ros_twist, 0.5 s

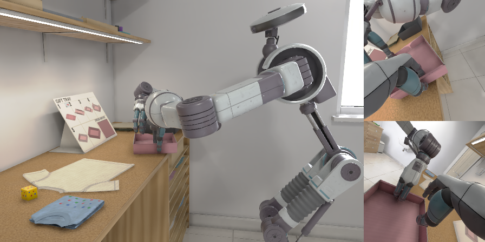R 763 -18 104, -3 28 -96, -7 96 28, 62, tips 22 16 153, 30 99 155, 6 99 155. L 656 51 29, -3 7 -100, -28 96 7, 5, tips 22 -55 150, 29 -79 155, 7 -80 153. Base. Camera 309 1510 428, 16 -97 -17, -99 -16 0

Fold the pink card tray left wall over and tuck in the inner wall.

right_twist: {linear: {x: -0.119, y: -0.109, z: 0.013}, angular: {x: 0.30, y: -0.01, z: -0.26}}
right_gripper: {position: 0.061}
right_thumb: {thumb_x: 0.000, thumb_y: 0.003, thumb_z: 0.000}
right_index: {index_x: 0.000, index_y: -0.001, index_z: 0.000}
right_middle: {middle_x: 0.000, middle_y: -0.002, middle_z: 0.000}
left_twist: {linear: {x: 0.025, y: 0.039, z: 0.001}, angular: {x: 0.01, y: 0.00, z: -0.21}}
left_gripper: {position: 0.000}
left_thumb: {thumb_x: 0.000, thumb_y: 0.000, thumb_z: 0.000}
left_index: {index_x: 0.000, index_y: 0.000, index_z: 0.000}
left_middle: {middle_x: 0.000, middle_y: 0.000, middle_z: 0.000}
cmd_vel: {linear: {x: 0.000, y: 0.000}, angular: {z: 0.000}}
